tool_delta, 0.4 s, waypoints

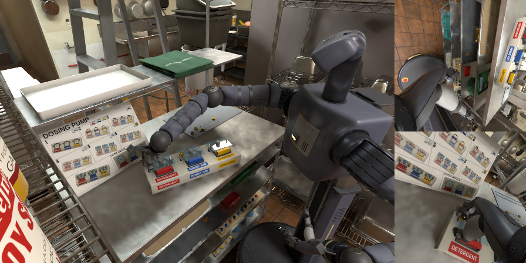R -220 667 732, -12 99 -5, -45 0 89, 38, tips 15 25 124, 24 69 125, 7 87 126, -13 66 121, -21 39 60. L 335 718 493, -4 5 100, 51 -86 7, 96, tips 15 12 123, 21 -106 124, 4 -106 125, -13 -107 122, -28 -104 102. Base. Camera 771, -1 56 83, 100 1 0

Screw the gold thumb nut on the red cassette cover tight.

R507500504500501506485t500499501i499500500m497490499r504505502l500500499 L501498499500500500500 B500500500
